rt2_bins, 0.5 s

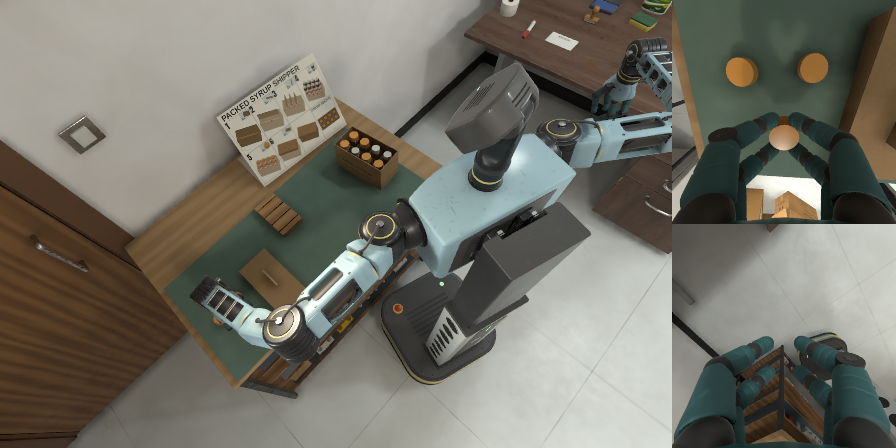R 188 -645 170, 0 0 -100, -95 32 0, 20, tips 19 -18 131, 19 18 131, -19 18 131, -19 -18 131. L 210 657 64, 0 0 -100, 38 -92 0, 8, tips 19 12 130, 19 -12 130, -19 -12 130, -19 13 130. Base. Camera -236 411 1148, 46 -12 -88, -46 -88 -12

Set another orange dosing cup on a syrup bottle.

0 128 128 128 128 128 128 209 128 128 128 128 128 128 128 128 128 128 128 128 168 47 153 128 128 128 255 128 128 128 128 128 128 128 128 128 128 128 128 128 128 128
